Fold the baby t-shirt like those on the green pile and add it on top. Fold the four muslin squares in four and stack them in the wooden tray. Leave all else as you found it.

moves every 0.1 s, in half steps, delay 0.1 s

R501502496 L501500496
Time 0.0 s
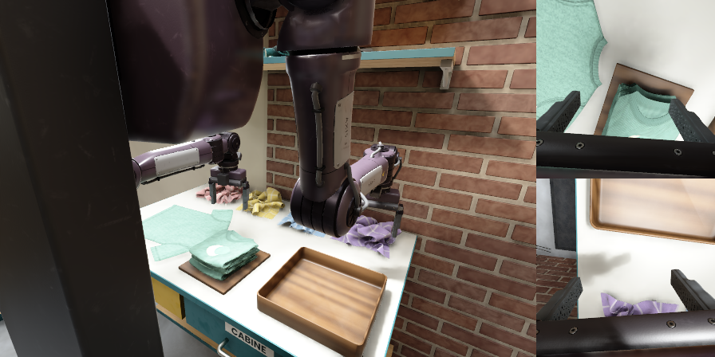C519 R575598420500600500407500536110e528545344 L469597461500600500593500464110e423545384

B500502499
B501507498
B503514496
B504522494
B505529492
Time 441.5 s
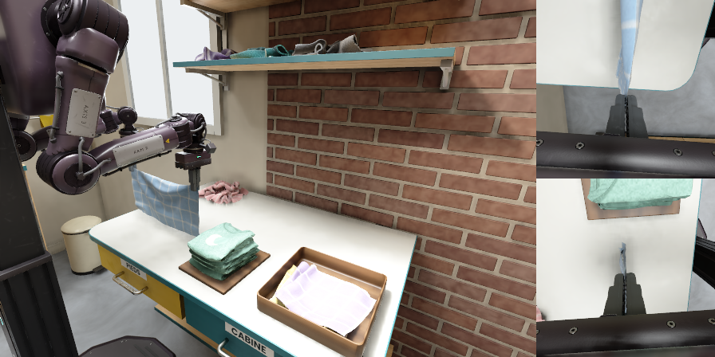C519 R441583461498600497444497417002e394543388 L365583513498600497444496417002e316543443

hold
hold
R499498498
hold
hold
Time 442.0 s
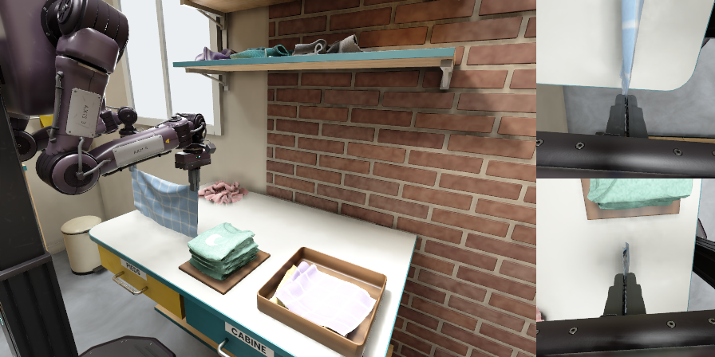C519 R440583461498600497444497417002e394543388 L365583513498600497444496417002e316543443

hold
hold
hold
hold
hold
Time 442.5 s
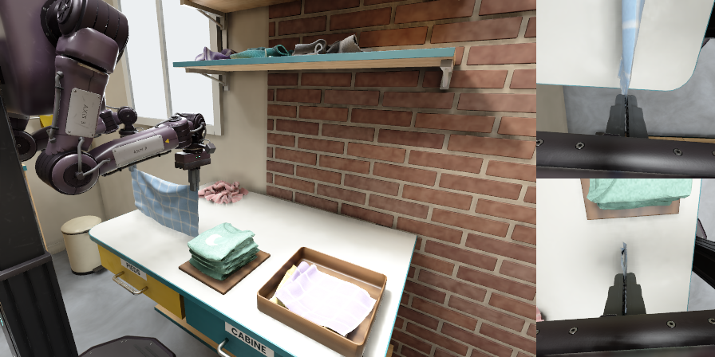C519 R440583461498600497444497417002e394543388 L365583513498600497444496417002e316543443

hold
hold
hold
hold
R495514495498500501500 L496516493496500501500
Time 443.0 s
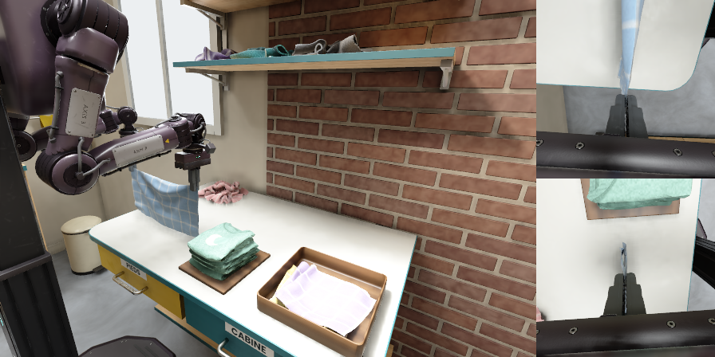C519 R440583461498600497444497417002e394543388 L365583513498600497444496417002e316543443

R492530492493500504500 L494532488493500503500
R500538500490500506500 L502540500493502504500
R510540517490500506500 L510542517490502506500
R523540534490500506500 L523540534490500506500
R531538544493500504500 L531536544493500504500
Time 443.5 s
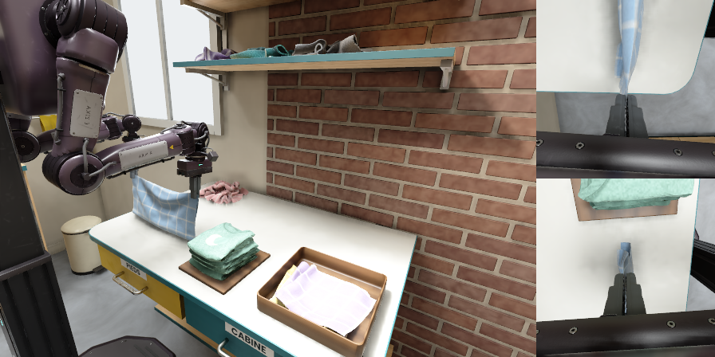C519 R441591462494599491444489418002e397545391 L366591513494599491443489418002e318544447

R533534545495500503500 L530534546495500503500
R529532542498500501500 L529532542497500503500
R527532541498500501500 L528532539497500503500
R527534541497500503500 L527534541498500501500
R527536541495500505500 L527538541495500503500
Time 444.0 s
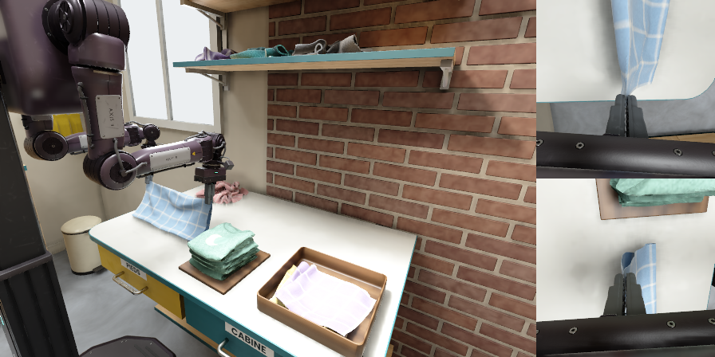C519 R449601475490598485445482419002e408547405 L375601526490598485444482419002e326547463

R525538541493500504500 L528540539493500504500
R526542537493500504500 L526540539493500504500
R525544534495500505500 L524542536495500505500
R523544532495500505500 L523544532495500505500
R521546532493500504500 L524546530493500504500
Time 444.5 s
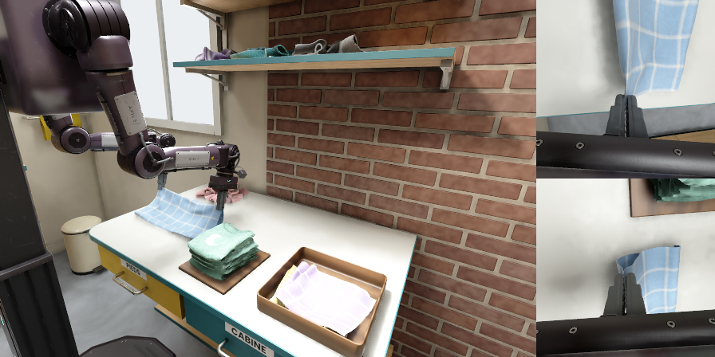C519 R457613486485597479446474420002e420545421 L382613538485597479445474421002e334544481

R520548529493500504500 L520548529493500504500
R518548527493500503500 L518550527493500503500
R514542520 L512542519
R508532510500500500500 L506530510500500500500
R500516500 L500516500
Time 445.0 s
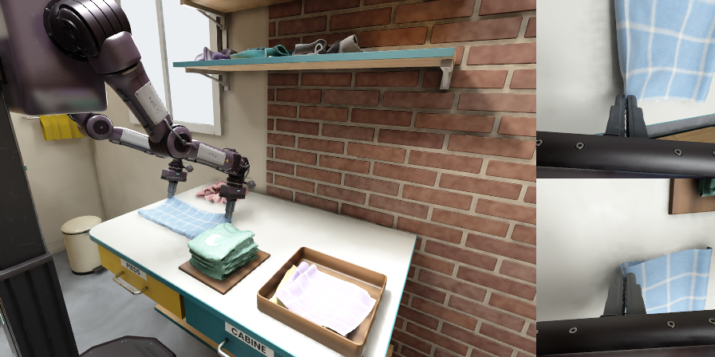C519 R463627495482594473447467422002e433536437 L388627546482595473446467423002e344535500

L499502498
hold
hold
hold
hold
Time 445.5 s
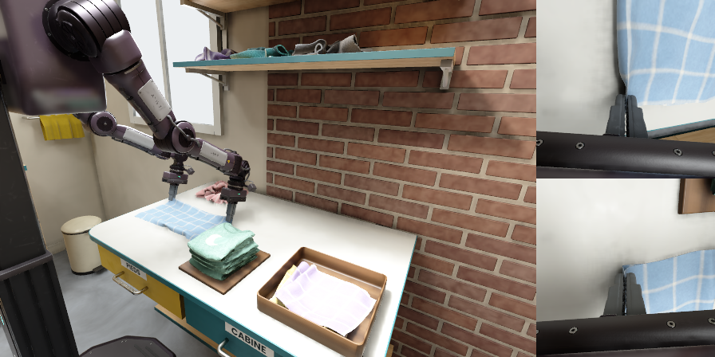C519 R463629495482595473447468422002e434534440 L389629546482595473446468422002e346533502

R499498498 L497496495
R499498498
hold
L497496497
hold
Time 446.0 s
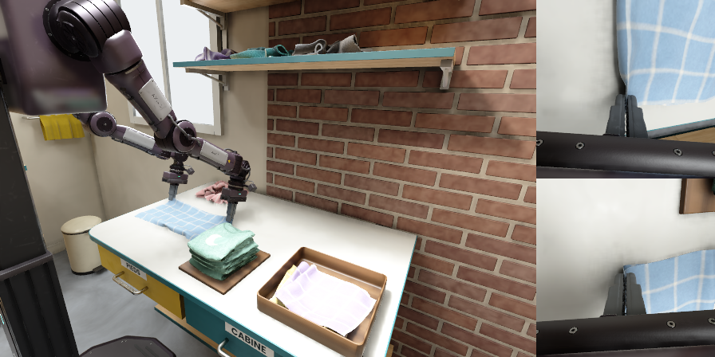C519 R463629495482595473447467422002e435533440 L389629546482595473446468422002e345533502

hold
R499496498500500500514 L499498496500500500514
hold
hold
L497496497
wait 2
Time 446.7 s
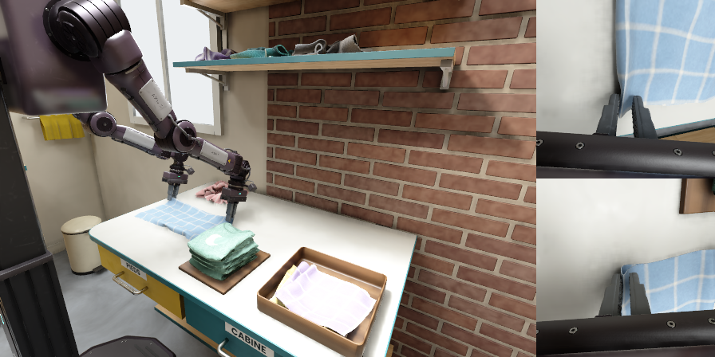C519 R463629495482595473447467422016e435533440 L389629546482595473446468422016e345534502

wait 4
R497496495
hold
hold
hold
R502498500505500497503 L501496502505498497503
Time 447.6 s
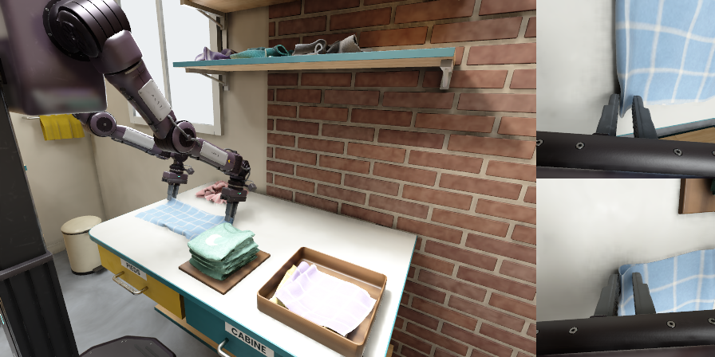C519 R463629495482595473447467422016e435534440 L388629546482595473446468422016e345534502

R504496507510500492507 L506494508512498494507
R509488514517500490500 L511486515516500491500
R514476520519500488518 L514476520519500488518
R511454515517500488500 L511454515517500488500
R503434507517500490513 L505436503515500489513
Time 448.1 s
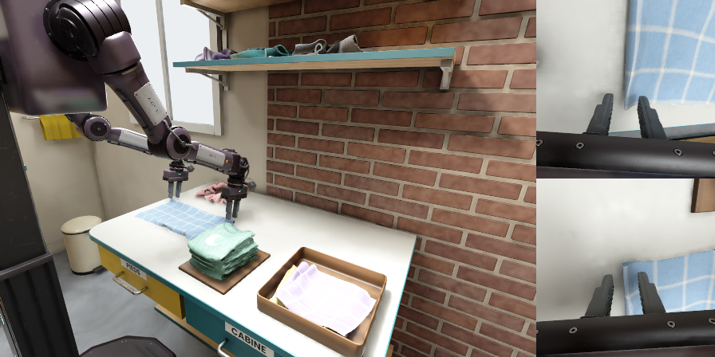C519 R466625499490598485445482419034e430539431 L391625550490598486445482419034e339539495

R486430491514500491500 L495430487512500491500
R470434477510500492512 L485434468510500492512
R460446468508500494500 L480444454510500494500
R455458465507500496511 L479458448507500496511
R449470464505500497500 L479470442505500497500
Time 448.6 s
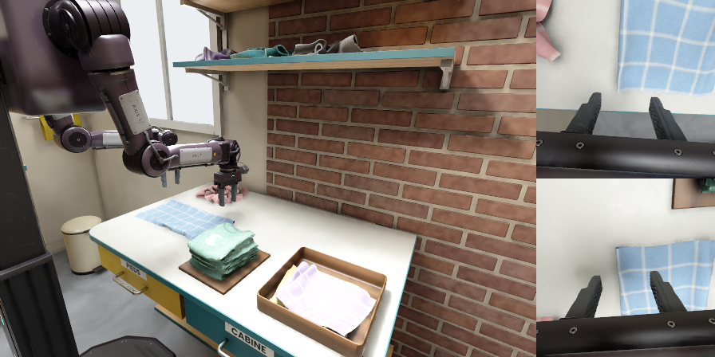C519 R461609496497600496444495418059e421545418 L389609545497600496444495417059e331545481

R447478463502500499506 L477478439503500497506
R453486464502500499500 L480488446502500499500
R461494473502500499500 L485494458502500499500
R479498485 L491498477
hold
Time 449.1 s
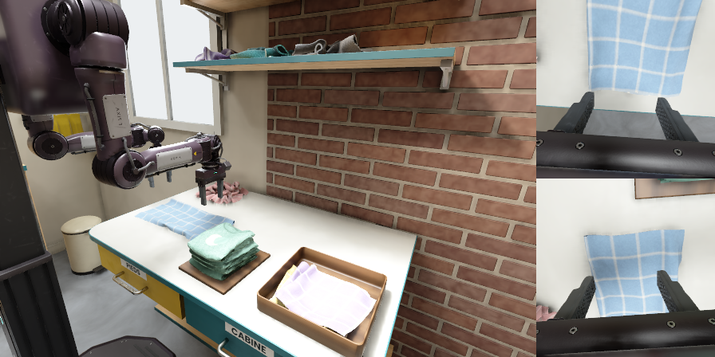C519 R448604486500600500444500417076e412547404 L384604531500600500444500417076e321547467

L500500500
hold
hold
hold
hold
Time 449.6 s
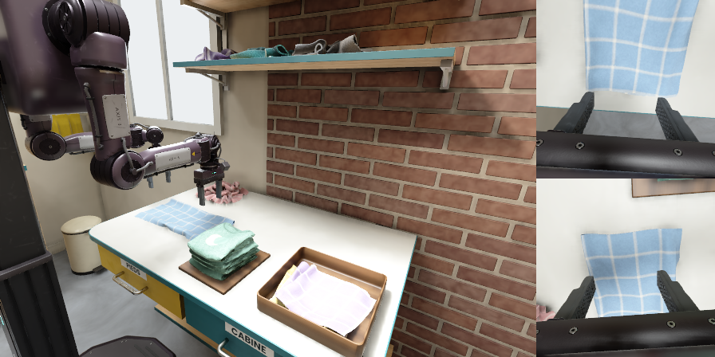C519 R448604486500600500444500417076e411547404 L384604530500600500444500417076e321547467

L497500497
hold
hold
hold
hold
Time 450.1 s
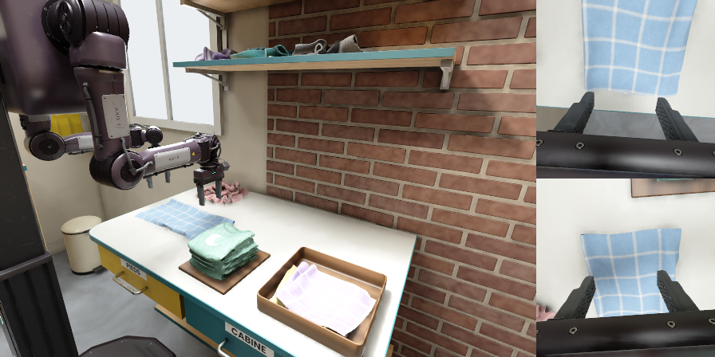C519 R448604486500600500444500417076e411547404 L384604530500600500444500417076e320547466

B500498503
B500494511
L500498498 B499489523
B499483535
B498477545
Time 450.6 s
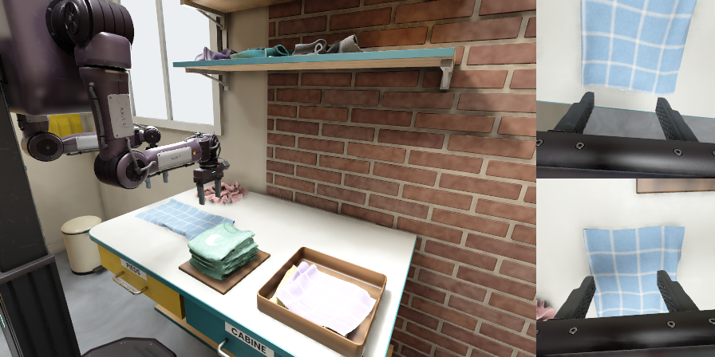C519 R447604489500600500448500415076e414547404 L381604529500600500448500415076e321547464

B498473554
B499469562
B499466568
B499465572
R500500498 B499464574
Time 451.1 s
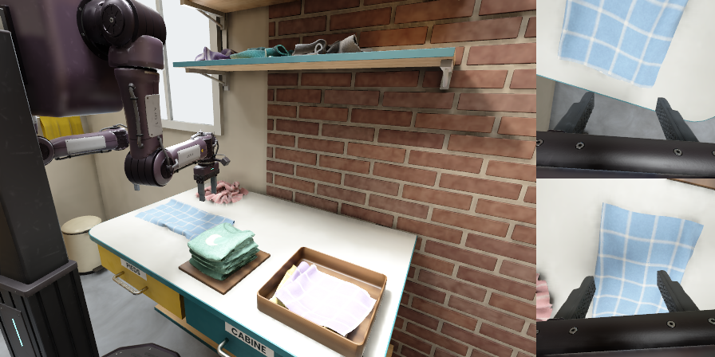C519 R443604498500600500469500405076e429547408 L369604522500600500469500405076e325547446

B499463575
B499464574
B499466570
B499468564
B499472557
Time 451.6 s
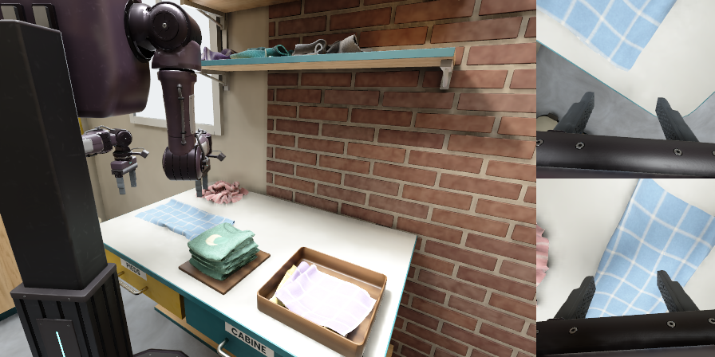C519 R435604509500600500497500400076e446547419 L357604511500600500497500400076e336547426

B499477548
B499482538
B499487527
B499492515
hold
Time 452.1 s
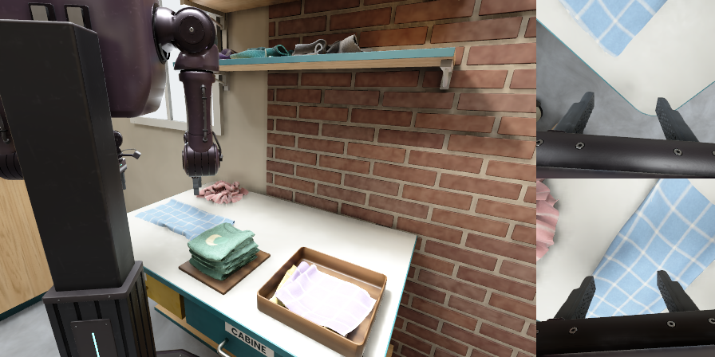C519 R429604514500600500512500401076e455547427 L352604505500600500512500401076e346547416

hold
hold
hold
hold
hold
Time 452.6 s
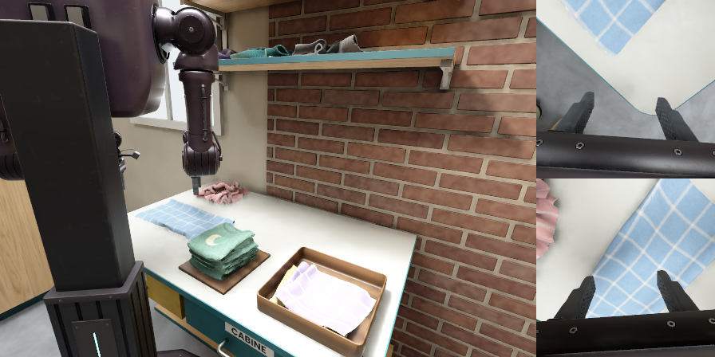C519 R429604514500600500512500401076e456547428 L352604504500600500512500401076e346547415

R500502500500494500500 L516502493500494498500
R498506501500486500500 L533506489502486499500
R497508505500478500500 L551508485503478497500
R499510506500472500500 L560510481503472497500
R499510506500470500500 L567512478503470497500
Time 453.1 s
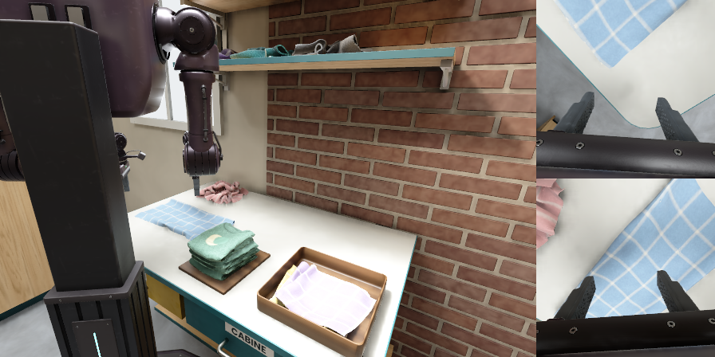C519 R428605515500600499525499403076e456547429 L360605502502600501525501403076e346547413

R496510507502470500500 L566512480503470495500
R496512507502470500500 L564512480501470494500
R496512507500470500500 L565512478501472494500
R496512507500472500500 L564512480503472495500
R496512507500472500500 L564510480503470495500
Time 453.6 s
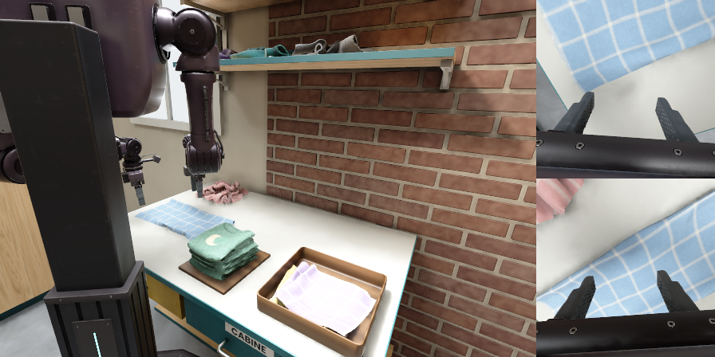C519 R427609517500600500552500414076e456547433 L379609497505600505551501414076e345547410

R496510507500470500500 L566510480503470495500
R496510507500470500500 L564512482503472497500
R495512505500470500500 L562512481503472497500
R494510507502472500500 L562510481503472495500
R497508505501478502500 L553508484503476495500
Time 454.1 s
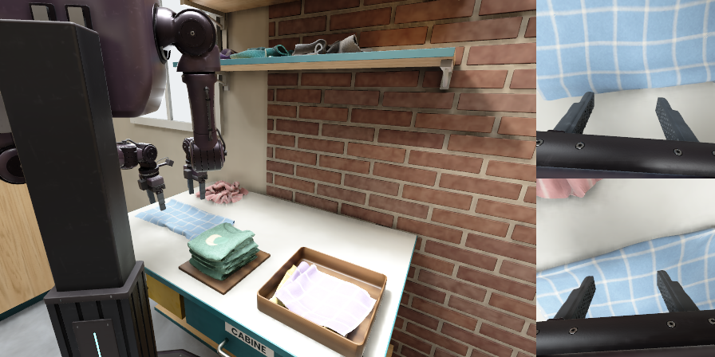C519 R426613520500600500574500433076e457546438 L397613492507599509574501432076e344547411

R500506502500484502500 L538506488503484497500
R498502500500490500500 L520502492500492498500
hold
hold
L499498498500500500500
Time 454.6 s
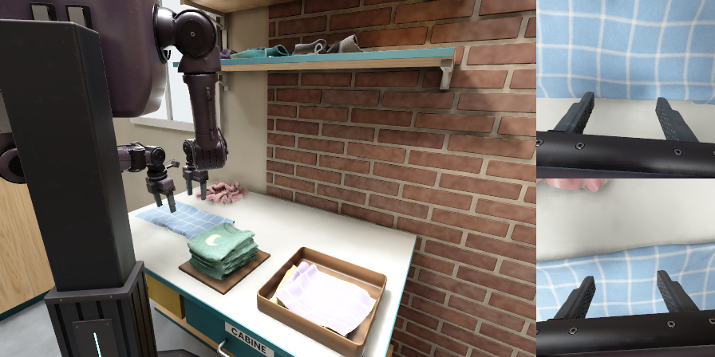C519 R426614521500600500581500441076e458546440 L404614490508599511581500441076e346547412

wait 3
R498500500 L498500500
hold
R498500500
hold
hold
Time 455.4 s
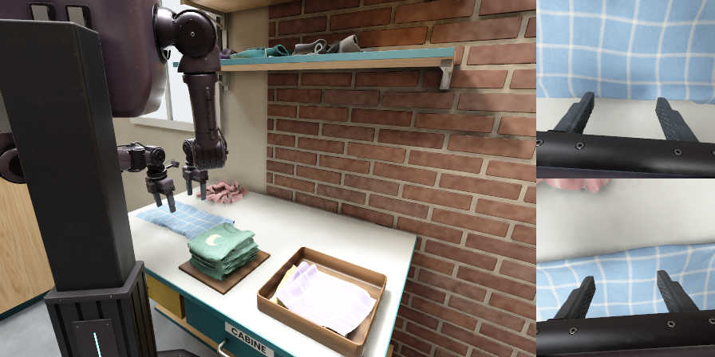C519 R426614521500600500581500441076e458546440 L403614491508599511581500441076e346547412

R500510500 L500510498
R502522500 L500524498
R503536503500498500500 L502538499500498500500
R503544503 L504546499
R502546500 L502548499
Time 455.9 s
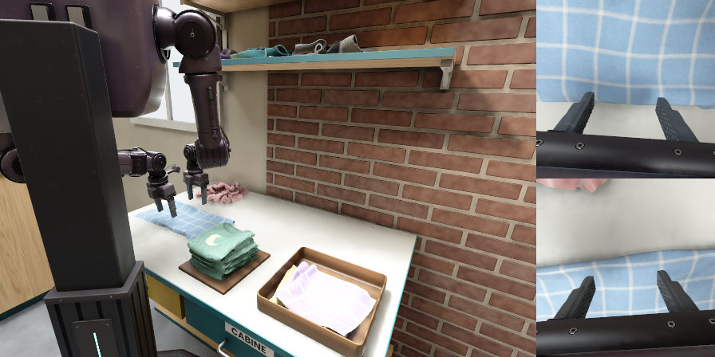C519 R426622522500600500581500442076e461545443 L404622491508599511581500441076e348547413

R500546498 L500546498
R499538498 L499538498
R500528498 L497528497
R500514498 L499514498
hold
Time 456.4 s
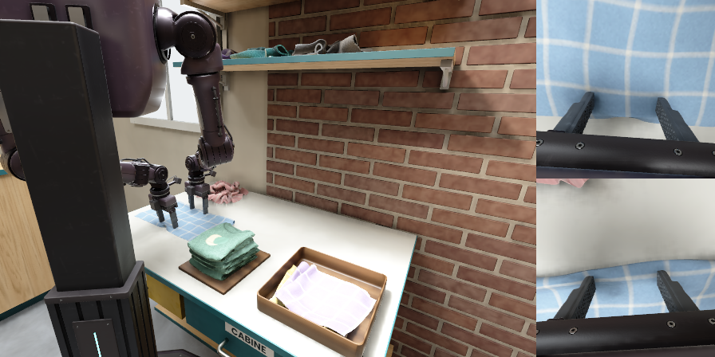C519 R427631522500600500581500442076e462544447 L404631490508599511581500441076e350547415

hold
hold
R499500498 L499502498
R499502498 L499504498
R498504500 L500506500
R498504500 L500506500
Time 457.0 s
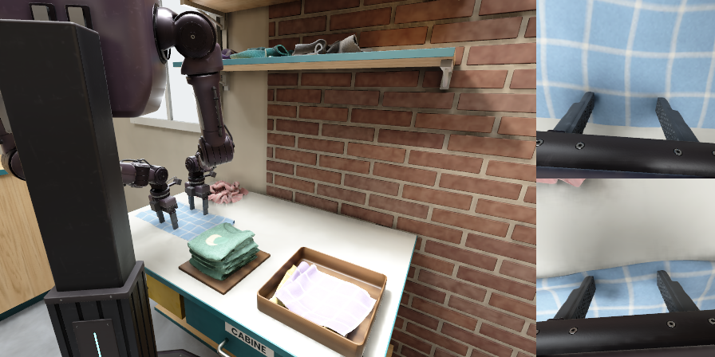C519 R427632522500600500581500442076e462544447 L404632491508599511581500441076e351547415

R499506498500500498492 L499508498500498500492
hold
L499506498500500500500
hold
R501506496
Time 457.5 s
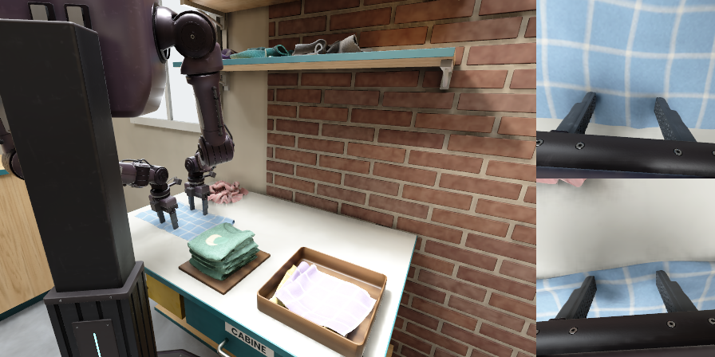C519 R426632522500600500581500441068e462544448 L405632491508599511581500442068e351547415

L499508498
R501506496500500500493 L499506498500500500493
hold
hold
hold
R501508496500500500493 L499508498500500500492
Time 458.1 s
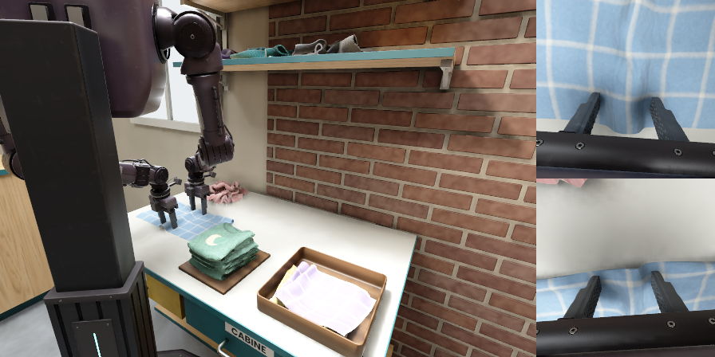C519 R426632522500600500581500442061e462544448 L405632491508599511581500442062e351547415

hold
R501506496 L497506497
hold
R501506496500500500492 L499508498500500500493
hold
R499508496
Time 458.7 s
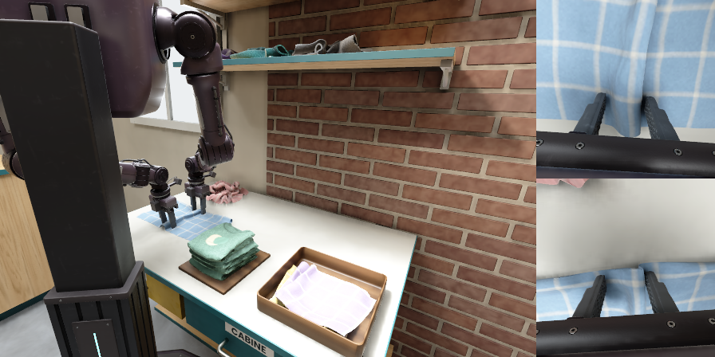C519 R426632522500600500581500441047e462544448 L405632491508599512581500442047e351547415

L497506497
R501508494500500500493 L497506497500500500493
hold
L499508496
R501506496
R501506496498500500493 L499508498500500500493
hold
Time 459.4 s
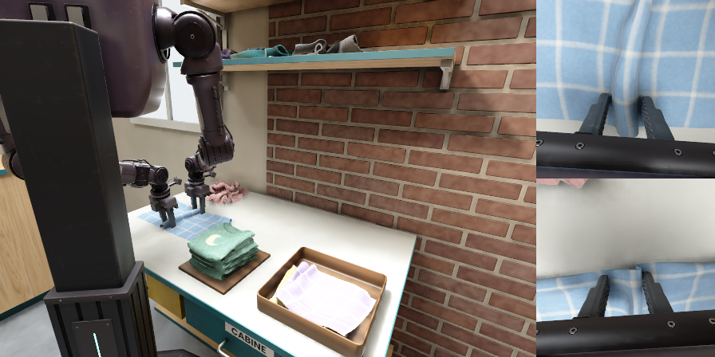C519 R426632522500600500581500441034e462544448 L405632491508599512581500442034e351547415

R499508494
hold
R501508494500498500493 L497508495500500500493
hold
hold
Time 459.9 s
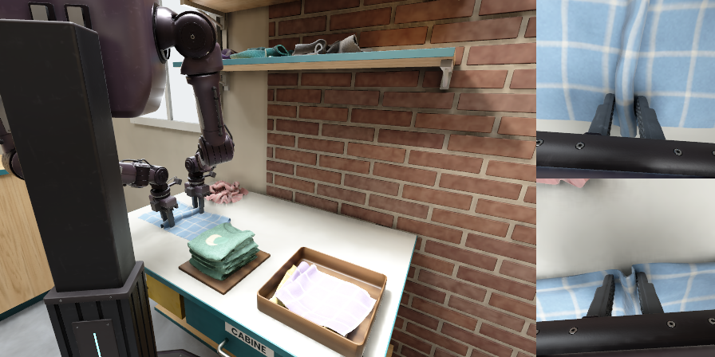C519 R426632522500600500581500442027e462544448 L405632491508599512581500442027e351547415

hold
R501506494500500500492 L497508495498500500492
hold
hold
hold
R499508496498500500493 L499508496500500500493
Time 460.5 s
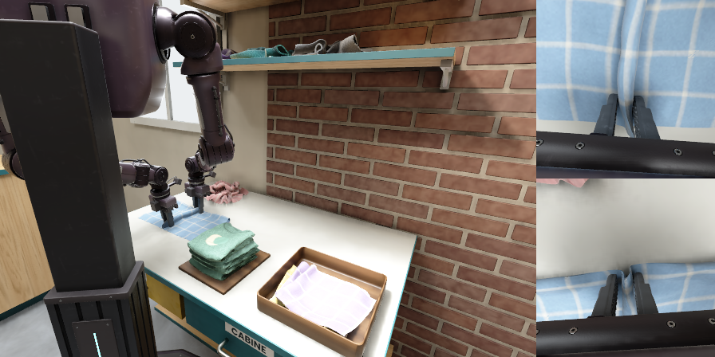C519 R426632522500600501581500442019e462544448 L405632491508599512581500442019e351547415

hold
R501506496
R501506496500500500500
R501506494500500500494 L497508495500500500494
R501506494500500500494 L497508495500500500494
hold
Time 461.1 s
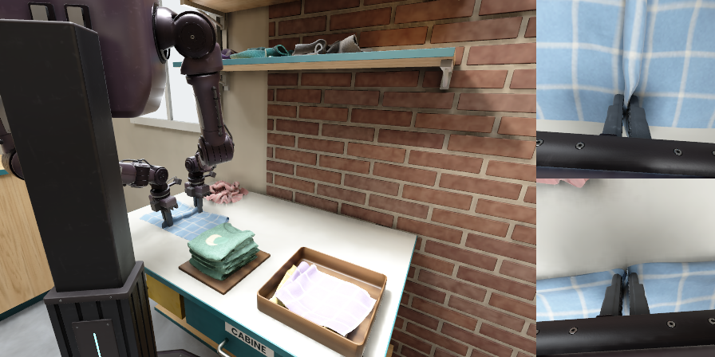C519 R426632522500600500581500442006e462544448 L405632491508599512581500442005e351547415

hold
hold
R501508496
hold
hold
R501506496
hold
L499510496
hold
L497508495
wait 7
R501508496
hold
R501506496
hold
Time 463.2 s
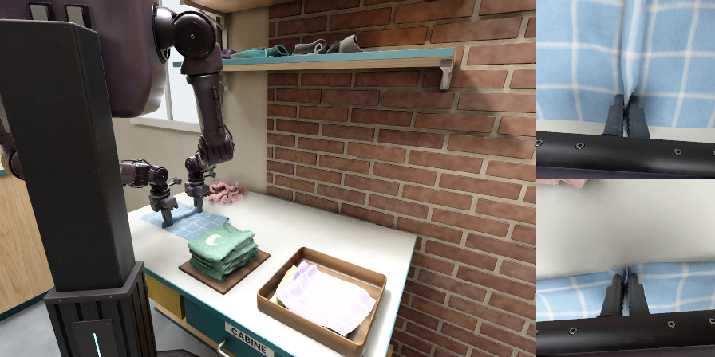C519 R426632522500600500581500442006e462544448 L405632491508599512581500442005e351547415

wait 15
R501508496
hold
R501506496
hold
L497510495
hold
L497508495
hold
hold
hold
hold
hold
hold
hold
hold
hold
hold
R501508496500500500497 L497510495498500500497
hold
hold
R501508496498500500504 L497510495500500502504
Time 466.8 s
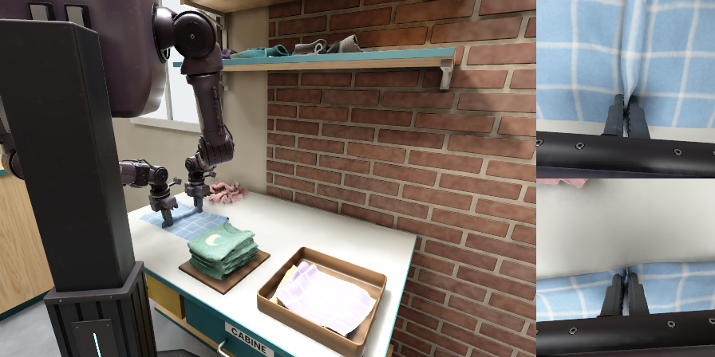C519 R426632522500600500581500442006e462544448 L405632491509599512581500442005e351547415

hold
R499508496500500500504 L497510497498500500504
L497510497498500500500
R501508496
hold
hold
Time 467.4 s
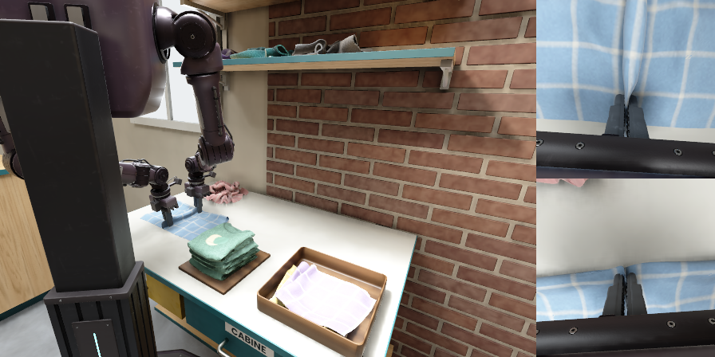C519 R426632522500600500581500442003e462544448 L405632491509599512581500442003e351547415

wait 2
Le483502510
Le466502523
Le465500529
Le466496531
Le467496536
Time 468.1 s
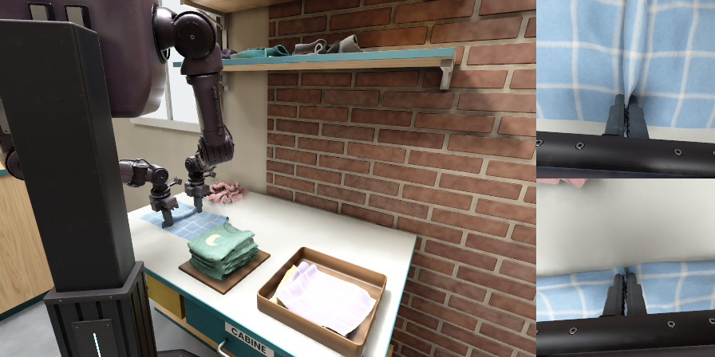C519 R426632522500600500581500442003e462544448 L405632491508599512581500442003e346547419

Le471494538
Le474492541
Le476490544
Le477488548
Le480484551
